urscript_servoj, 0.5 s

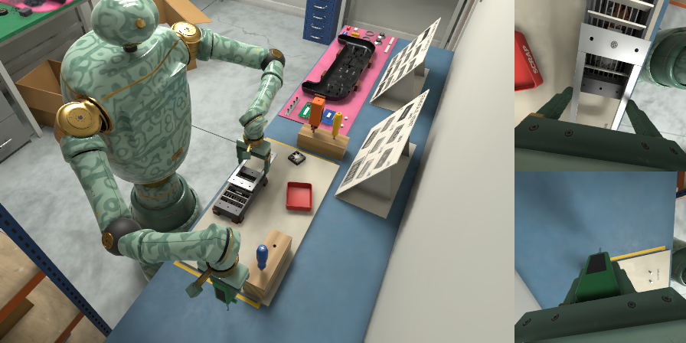R joints 62 32 -24 74 149 165 28, 563 -358 191, -1 0 -100, -100 1 1, 42. L joints 77 36 -92 116 101 -102 23, 387 122 80, 0 0 -100, -100 1 0, 95. Torso joints 337. Base. Camera 803 -659 1057, -30 59 -75, 89 46 1
servoj([1.0856, 0.5539, -0.4260, 1.2898, 2.5973, 2.8773, 0.4904]) # right
rq_move(158) # right
servoj([1.3506, 0.6290, -1.6137, 2.0282, 1.7641, -1.7757, 0.3932]) # left
rq_move(35) # left
set_torso([0.337])
set_base([0.000, 0.000, 0.0000])

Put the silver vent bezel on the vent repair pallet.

servoj([1.0882, 0.5566, -0.4291, 1.2904, 2.5988, 2.8796, 0.4895]) # right
rq_move(182) # right
servoj([1.2893, 0.9643, -1.5663, 2.0969, 1.7142, -1.6873, 0.0991]) # left
rq_move(58) # left
set_base([0.000, 0.000, -0.0001])
